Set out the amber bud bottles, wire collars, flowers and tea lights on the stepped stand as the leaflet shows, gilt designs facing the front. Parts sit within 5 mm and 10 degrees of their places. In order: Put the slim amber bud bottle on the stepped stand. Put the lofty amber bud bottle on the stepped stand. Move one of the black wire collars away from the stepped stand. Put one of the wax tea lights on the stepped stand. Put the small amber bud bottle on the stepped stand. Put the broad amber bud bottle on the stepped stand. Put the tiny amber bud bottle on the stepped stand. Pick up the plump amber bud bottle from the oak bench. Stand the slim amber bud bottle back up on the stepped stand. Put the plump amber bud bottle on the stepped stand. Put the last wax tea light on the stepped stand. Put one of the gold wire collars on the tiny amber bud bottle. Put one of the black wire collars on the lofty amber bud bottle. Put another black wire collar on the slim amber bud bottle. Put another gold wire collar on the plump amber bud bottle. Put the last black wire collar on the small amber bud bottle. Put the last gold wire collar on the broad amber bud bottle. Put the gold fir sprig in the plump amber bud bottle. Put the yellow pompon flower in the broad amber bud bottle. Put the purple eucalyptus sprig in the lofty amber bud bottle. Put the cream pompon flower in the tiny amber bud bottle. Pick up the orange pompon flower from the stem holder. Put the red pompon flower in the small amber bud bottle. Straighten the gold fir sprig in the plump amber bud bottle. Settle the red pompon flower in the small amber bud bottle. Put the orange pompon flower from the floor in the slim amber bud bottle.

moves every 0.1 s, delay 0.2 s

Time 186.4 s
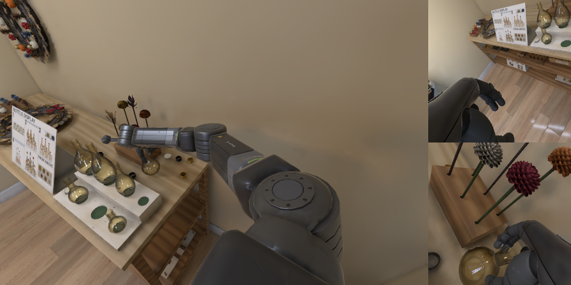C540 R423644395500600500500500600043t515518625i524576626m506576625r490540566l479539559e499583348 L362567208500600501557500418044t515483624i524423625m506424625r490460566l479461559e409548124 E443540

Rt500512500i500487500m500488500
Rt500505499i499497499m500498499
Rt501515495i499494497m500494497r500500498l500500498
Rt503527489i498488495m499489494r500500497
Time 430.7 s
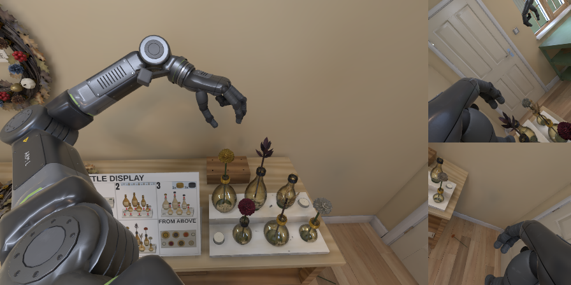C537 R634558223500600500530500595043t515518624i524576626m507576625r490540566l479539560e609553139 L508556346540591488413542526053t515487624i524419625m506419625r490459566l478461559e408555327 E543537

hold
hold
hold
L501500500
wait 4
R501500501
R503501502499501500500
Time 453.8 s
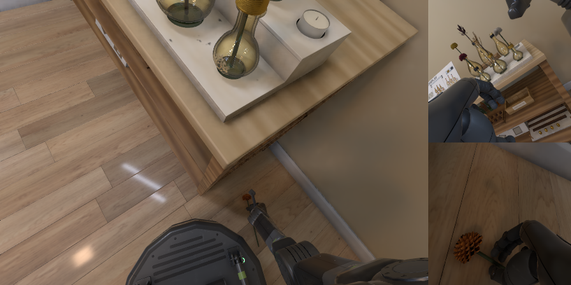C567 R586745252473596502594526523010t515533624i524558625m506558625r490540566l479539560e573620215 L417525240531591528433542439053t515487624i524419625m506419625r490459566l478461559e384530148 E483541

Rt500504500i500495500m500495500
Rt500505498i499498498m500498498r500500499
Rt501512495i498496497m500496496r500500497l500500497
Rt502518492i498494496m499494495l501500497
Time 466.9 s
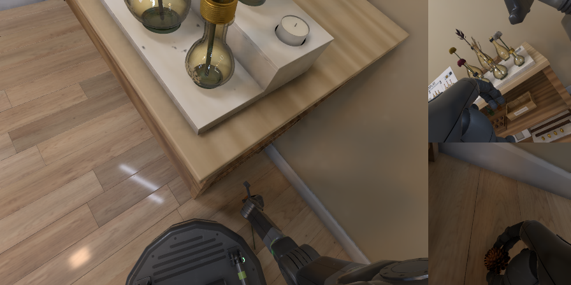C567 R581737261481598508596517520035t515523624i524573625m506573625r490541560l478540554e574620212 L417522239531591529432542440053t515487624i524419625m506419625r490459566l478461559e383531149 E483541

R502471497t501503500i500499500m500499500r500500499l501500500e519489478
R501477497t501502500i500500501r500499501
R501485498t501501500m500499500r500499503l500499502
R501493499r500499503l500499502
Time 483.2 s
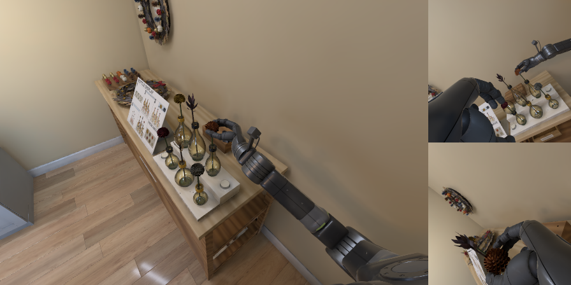C541 R500595373411507546546501589037t515521625i524573626m506573625r490540565l479539558e586621283 L401551291529591531434542438053t515487624i524419625m506419625r490459566l478461559e367553196 E483541

R501499502499500500500
R501499502t500501500m500499500
Rt500499500i500501500m500501500
Rt500498500i500502500m500502500
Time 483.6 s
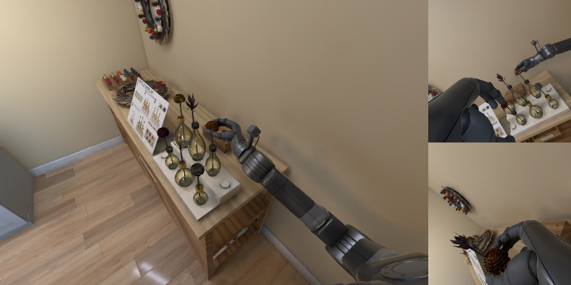C541 R500595374411507545546502589037t515521625i524573626m506573625r490540565l479539558e586621283 L401551291529591531434542438053t515487624i524419625m506419625r490459566l478461559e367553196 E483541

Rt500498500i500503500m500503500
Rt500498500
Rm500501500
Rm500499500
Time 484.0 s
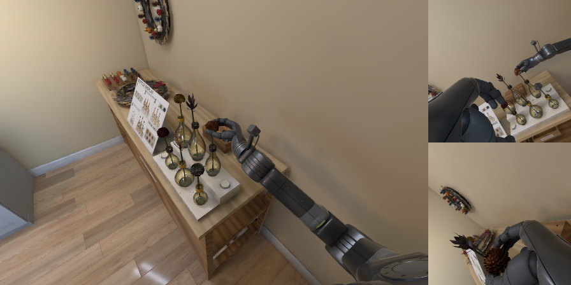C541 R500595374411508545546502589041t515519625i524575626m506576625r490540565l479539558e586621284 L401551291529591531434542438053t515487624i524419625m506419625r490459566l478461559e367553196 E483541

Rt500498500i500502500m500501500
Rt500491500i500508500m500506500r500500501
Rt500490499m500508500l500500501
Rt500494499m500506500
hold
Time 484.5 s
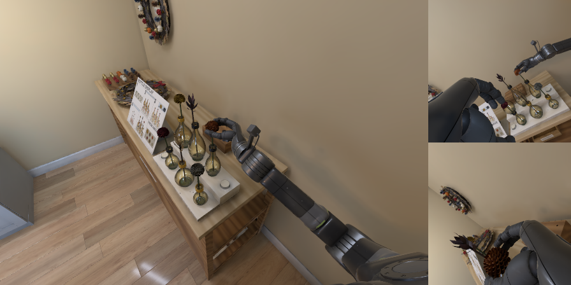C541 R500595374411507545546502589051t515513625i524580626m506579625r490540565l479539558e586621284 L401551291529591531434542438053t515487624i524419625m506419625r490459566l478461559e367553196 E483541

hold
Rt500501500
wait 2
R500500499i500500499
R499500499
R499499498
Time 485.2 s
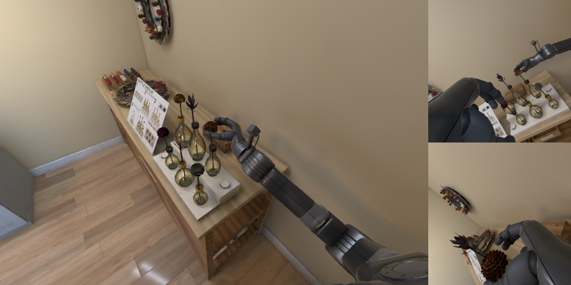C541 R500595374411507545546502589058t515510624i524584626m506583625r490540566l479539559e586621284 L401551291529591531434542438053t515487624i524419625m506419625r490459566l478461559e367553196 E483541

hold
R500499499
hold
R501500500t500506500i500494500m500495500
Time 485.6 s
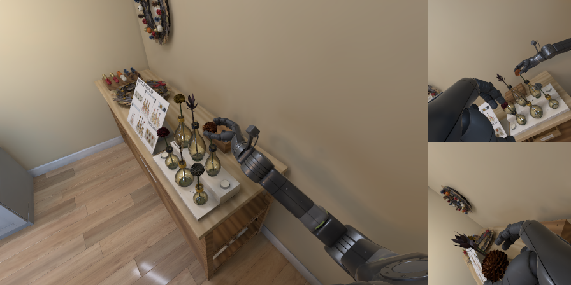C541 R499594374411507545546502589058t515510624i524584625m506583625r490540566l479539559e586621283 L401551291529591531434542438053t515487624i524419625m506419625r490459566l478461559e367553196 E483541

hold
Rm500495500
Rt500504500i500495500m500495500
Rt500499500i500500501m500499500
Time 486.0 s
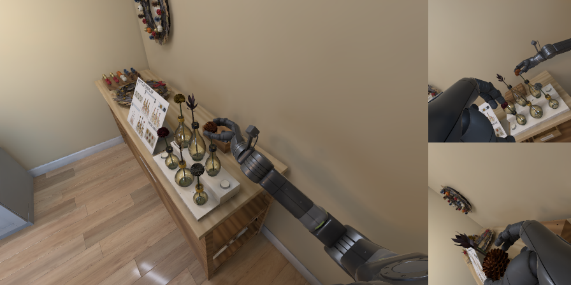C541 R499595374411507545546502589051t515514624i524579625m506580625r490540566l479539559e586621283 L401551291529591531434542438053t515487624i524419625m506419625r490459566l478461559e367553196 E483541

Rt501509499i499495500m500496499r500500499l500500499
Rt502523495i499489498m500489497r500500497l500500498
Rt503537489i498481496m499482494l501500497
R501499500t502531491i498484497m499483495r500500497
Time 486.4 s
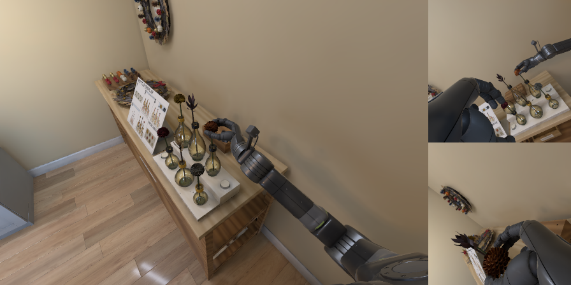C541 R499595374411507545546502589045t515517624i524577626m506577625r490540566l479539559e586621283 L401551291529591531434542438053t515487624i524419625m506419625r490459566l478461559e367553196 E483541

R501498500t502526493i498486497m499485496r500500497l501501497
R501497500t501519496i499490498m500489498
R501497500t501512498i500494499m500493499r500500497l500500498
Rt501508499i500497500m500496499r500500497l500500498
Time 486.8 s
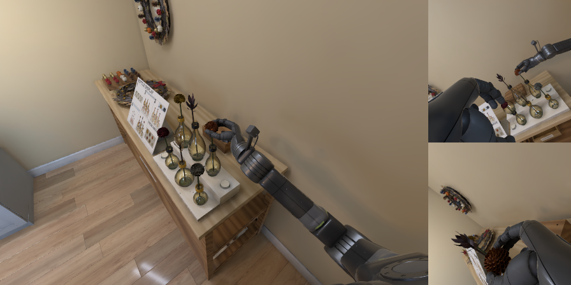C541 R499594374411508545546502589036t515522624i523573625m506574625r490540562l479539556e586621283 L401551291529591531434542438053t515487624i524419625m506419625r490459566l478461559e367553196 E483541

Rt500505499i500498500m500498499l500500498
R501499501t500502500i500499500r499501498l500501498
Rt500501500i501500500m500499500l500501499
Rt500499500m501500500r499501501l500501501
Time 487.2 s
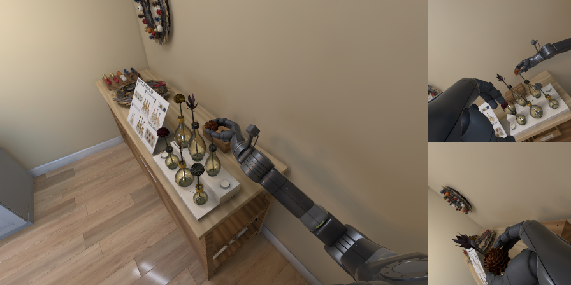C541 R499594373411508545546502589036t515522624i523572625m506573625r491540559l479540553e586621284 L401551291529591531434542438053t515487624i524419625m506419625r490459566l478461559e367553196 E483541

Ri500501500r500500502l500500502
Rt500501500i500499500m500498500r500500503l500499503
R502499500500499501500r500500503l501499503
Rt500501500r500500503l501499503
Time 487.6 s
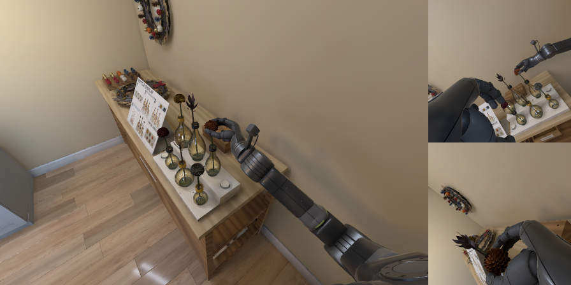C541 R499594374411508545546502589038t515520624i524573625m507574625r490541559l478541553e586621284 L401551291529591531434542438053t515487624i524419625m506419625r490459566l478461559e367553196 E483541

R502500501500500502500m500499500r500500503
R502500501500500502500l500500502
R502500500500500502500
R502500500501500502500r500499501l500500501
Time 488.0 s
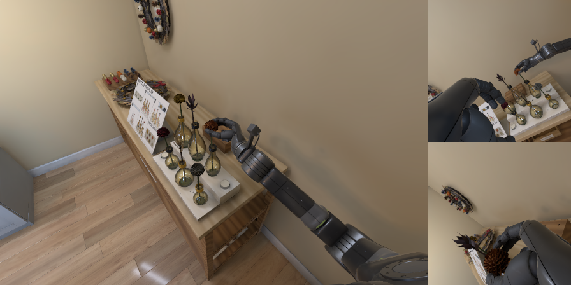C541 R499594374411506545545503589038t514520624i524572625m506573625r490541563l479539557e586621284 L401551291529591531434542438053t515487624i524419625m506419625r490459566l478461559e367553196 E483541

hold
R502500501500500501500
hold
Rt501501500
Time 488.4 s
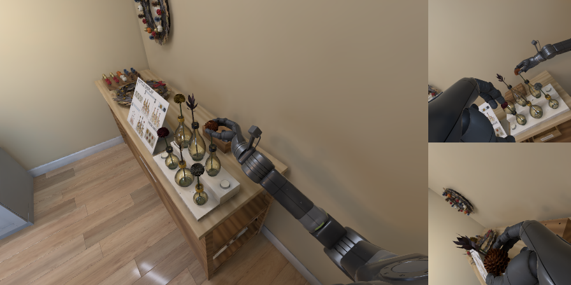C541 R500594374411504545545503589038t514520624i524572625m506573625r490540564l479539558e585622282 L401551291529591531434542438053t515487624i524419625m506419625r490459566l478461559e367553196 E483541

R501499500
Rr500500501
hold
Rt500501500
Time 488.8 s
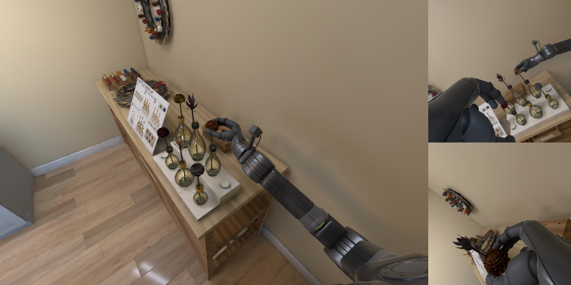C541 R500594374411503545545504589038t515520624i524572625m506573625r490540564l479539558e585622282 L401551291529591531434542438053t515487624i524419625m506419625r490459566l478461559e367553196 E483541

R502500500
R502500499
R503499499
R503499499e505497501
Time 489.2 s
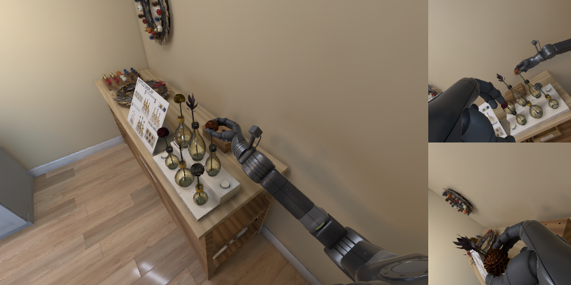C541 R500594374411503545545504589038t515520624i524572625m506573625r490540565l479539558e586622282 L401551291529591531434542438053t515487624i524419625m506419625r490459566l478461559e367553196 E483541

R503499499
hold
R502500499
hold
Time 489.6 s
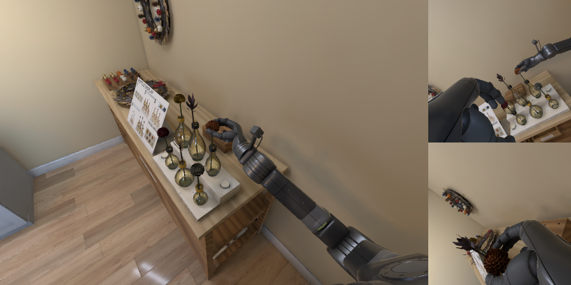C541 R501594373411503545545504589038t515519624i524572625m506573625r490540565l479539558e587621282 L401551291529591531434542438053t515487624i524419625m506419625r490459566l478461559e367553196 E483541

R502500500
R502501500
R501502500
R501503500
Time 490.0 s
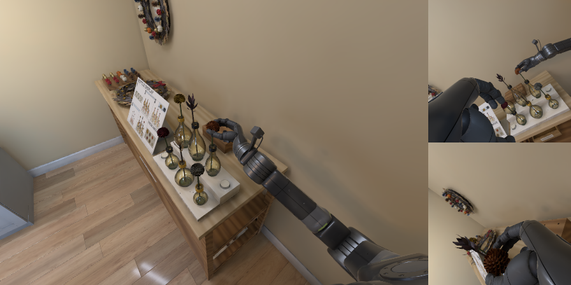C541 R501594373411503545545504589038t515519624i524572625m506573625r490540565l479539558e587621282 L401551291529591531434542438053t515487624i524419625m506419625r490459566l478461559e367553196 E483541

hold
hold
hold
R501499501
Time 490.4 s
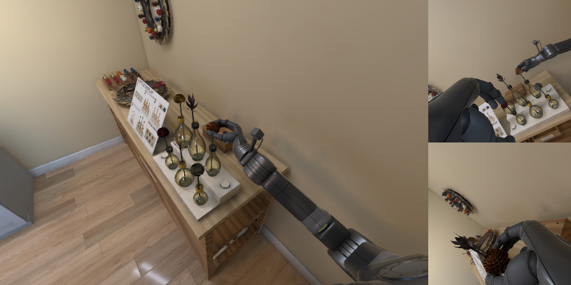C541 R501595373411503545545504589038t515519624i524572625m506573625r490540565l479539558e587622281 L401551291529591531434542438053t515487624i524419625m506419625r490459566l478461559e367553196 E483541

R501498501
R501497500
R501497500
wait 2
R501499500
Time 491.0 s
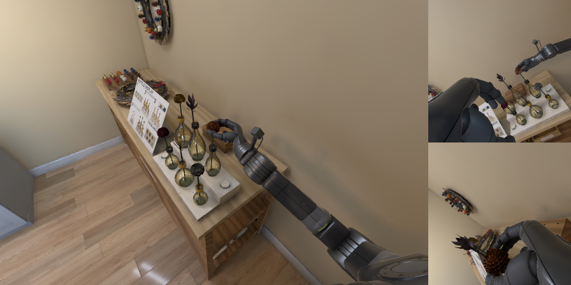C541 R501594373411503545545504589038t515519624i524572625m506573625r490540565l479539558e587621282 L401551291529591531434542438053t515487624i524419625m506419625r490459566l478461559e367553196 E483541

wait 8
R500500501499500499500
R500499502499500498500
R500499502499500498500
R500499502499500498500
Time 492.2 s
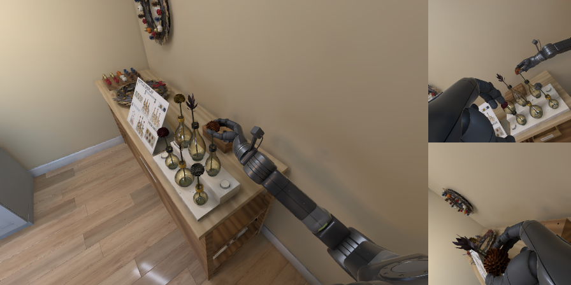C541 R501594373411504545545504589038t515519624i524572625m506573625r490540565l479539558e587621282 L401551291529591531434542438053t515487624i524419625m506419625r490459566l478461559e367553196 E483541

R499499502499500498500
R500499502499500498500
R500500501499500498500
hold
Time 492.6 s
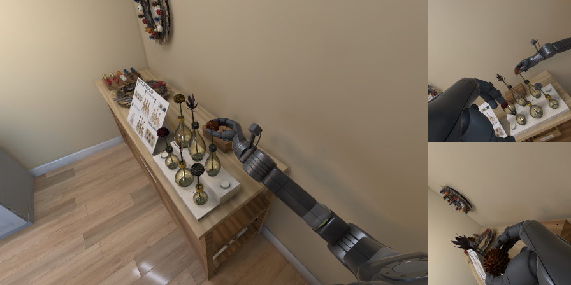C541 R500594374411507545545504589038t515519624i524572625m506573625r490540565l479539558e588620284 L401551291529591531434542438053t515487624i524419625m506419625r490459566l478461559e367553196 E483541

R500500500
R501502500
R501503500
hold
